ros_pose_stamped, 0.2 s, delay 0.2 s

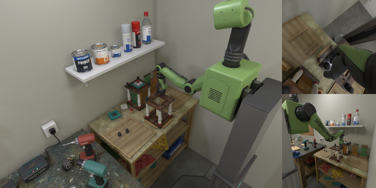R 628 -164 239, 55 18 -81, -78 -22 -58, 37, tips 15 21 124, 24 73 125, 7 73 125, -10 40 64. Base. Camera -215 698 1067, 63 -51 -58, -65 -76 -5
pose: {position: {x: 0.6277, y: -0.1635, z: 0.2386}, orientation: {x: -0.762, y: 0.571, z: -0.174, w: 0.250}}
gripper: {position: 0.0369}
thumb: {thumb_x: 0.0147, thumb_y: 0.0211, thumb_z: 0.1241}
index: {index_x: 0.0240, index_y: 0.0730, index_z: 0.1254}
middle: {middle_x: 0.0066, middle_y: 0.0730, middle_z: 0.1254}
ring: {ring_x: -0.0100, ring_y: 0.0403, ring_z: 0.0642}
base: {forward: 0.0000, left: 0.0000, turn_left: 0.000}

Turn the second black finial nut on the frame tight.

pose: {position: {x: 0.6289, y: -0.1650, z: 0.2384}, orientation: {x: -0.840, y: 0.447, z: -0.138, w: 0.273}}
gripper: {position: 0.0372}
thumb: {thumb_x: 0.0148, thumb_y: 0.0204, thumb_z: 0.1241}
index: {index_x: 0.0240, index_y: 0.0731, index_z: 0.1254}
middle: {middle_x: 0.0066, middle_y: 0.0727, middle_z: 0.1254}
ring: {ring_x: -0.0100, ring_y: 0.0403, ring_z: 0.0662}
